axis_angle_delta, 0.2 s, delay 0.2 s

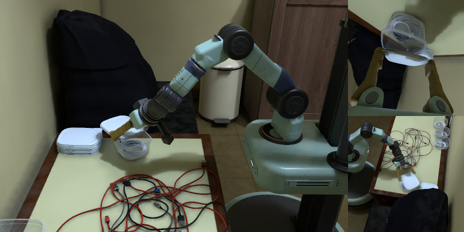R 472 -72 88, 48 -54 -70, 75 66 1, 98. Camera 386 882 627, -4 -89 -46, -100 3 3

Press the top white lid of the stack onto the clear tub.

position: -1.8 0.9 -0.2; rotation: 0.01 0.10 -1.00 10.0; gripper: 9.0
